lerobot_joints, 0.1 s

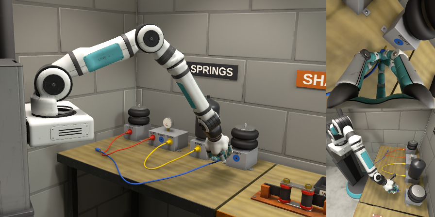R joints 10 59 87 85 25 -10, 770 -20 72, 55 33 -77, 27 -94 -21, 9, tips 0 -10 145, 10 -3 143, 6 10 143, -7 14 144, -13 -7 145. Torso joints 823. Base. Camera -171 -1192 591, 47 86 -20, 88 -47 3
{"j1.pos": 10.2, "j2.pos": 58.5, "j3.pos": 87.4, "j4.pos": 85.5, "j5.pos": 24.7, "j6.pos": -9.9, "grip.pos": 6, "thumb_x.pos": 0.0, "thumb_y.pos": -10.2, "thumb_z.pos": 144.7, "index_x.pos": 10.3, "index_y.pos": -2.9, "index_z.pos": 143.2, "middle_x.pos": 6.2, "middle_y.pos": 9.5, "middle_z.pos": 143.5, "ring_x.pos": -7.3, "ring_y.pos": 14.3, "ring_z.pos": 144.3, "little_x.pos": -13.1, "little_y.pos": -6.7, "little_z.pos": 144.6, "t1.pos": 823.2, "forward.pos": 0.0, "left.pos": 0.0, "turn_left.pos": 0.0}

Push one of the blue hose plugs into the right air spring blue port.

{"j1.pos": 10.1, "j2.pos": 61.7, "j3.pos": 82.8, "j4.pos": 87.4, "j5.pos": 22.0, "j6.pos": -7.4, "grip.pos": 0, "thumb_x.pos": 0.0, "thumb_y.pos": -6.5, "thumb_z.pos": 142.4, "index_x.pos": 4.9, "index_y.pos": -1.9, "index_z.pos": 140.1, "middle_x.pos": 3.4, "middle_y.pos": 4.2, "middle_z.pos": 140.2, "ring_x.pos": -4.5, "ring_y.pos": 6.4, "ring_z.pos": 140.2, "little_x.pos": -5.2, "little_y.pos": -1.7, "little_z.pos": 139.6, "t1.pos": 823.3, "forward.pos": 0.0, "left.pos": 0.0, "turn_left.pos": 0.0}
